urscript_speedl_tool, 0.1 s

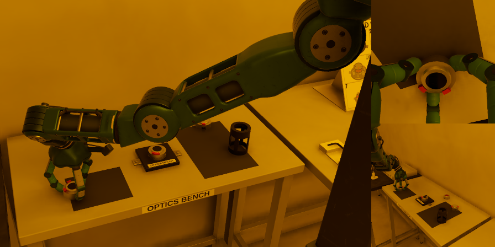R -254 734 826, 0 100 0, -49 0 -87, 43, tips 0 -25 152, 27 16 152, -28 16 152. Camera 1601, 2 54 84, 100 -4 0

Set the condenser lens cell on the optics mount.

speedl(in_tool([-0.004, -0.017, -0.056, -0.19, -0.48, 0.27]), a=5)
rq_move(206)
set_thumb([0.000, 0.000, 0.000])
set_index([0.000, 0.000, 0.000])
set_middle([0.000, 0.000, 0.000])
